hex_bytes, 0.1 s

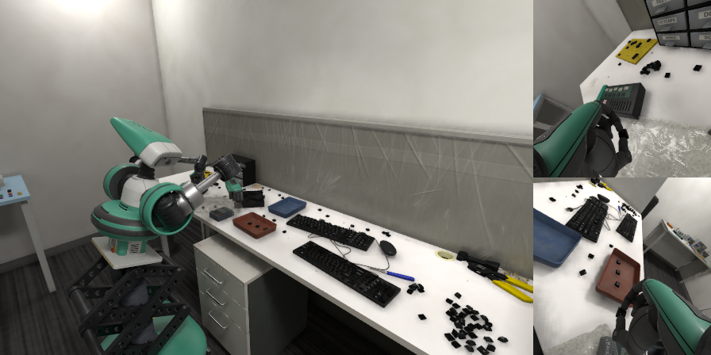R -165 616 1369, 0 100 2, 54 1 -84, 3, tips 18 33 106, 18 59 108, 7 44 65, -10 42 57, -22 41 52. L -421 620 1615, 0 100 0, 54 0 -84, 3, tips 18 -34 106, 19 -60 107, 7 -45 64, -10 -42 57, -22 -41 52. Base. Camera 702, 0 33 95, 100 1 0

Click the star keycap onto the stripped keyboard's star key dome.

800800800800800800FEE800800800800800800800800800800800800800800800800800800800800800FEF8008008008008008008008008008008008008008008007F4798807
